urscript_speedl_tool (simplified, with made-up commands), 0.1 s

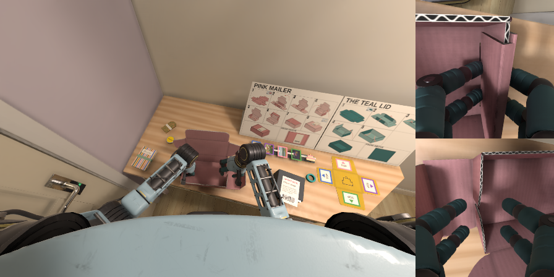R 96 684 224, -25 97 3, -96 -25 11, 38, tips 18 -28 131, 19 27 131, -19 27 131, -19 -27 131. L -116 753 243, -18 98 2, -98 -18 9, 3, tips 19 12 129, 19 -8 128, -19 -8 128, -19 12 129. Base. Head 0 60. Camera 775, 0 87 50, 100 0 0

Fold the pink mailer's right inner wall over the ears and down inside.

right: speedl(in_tool([0.013, -0.195, -0.103, -0.71, 0.00, 0.01]), a=5)
right: rq_move(167)
right: set_thumb([0.000, 0.000, 0.000])
right: set_index([0.000, 0.000, 0.000])
right: set_middle([0.000, 0.000, 0.000])
right: set_ring([0.000, 0.000, 0.000])
left: speedl(in_tool([0.000, 0.000, 0.000, 0.00, 0.00, 0.00]), a=5)
left: rq_move(255)
left: set_thumb([0.000, 0.000, 0.000])
left: set_index([0.000, 0.000, 0.000])
left: set_middle([0.000, 0.000, 0.000])
left: set_ring([0.000, 0.000, 0.000])
set_base([0.000, 0.000, 0.00])
set_head([0.00, 0.00])
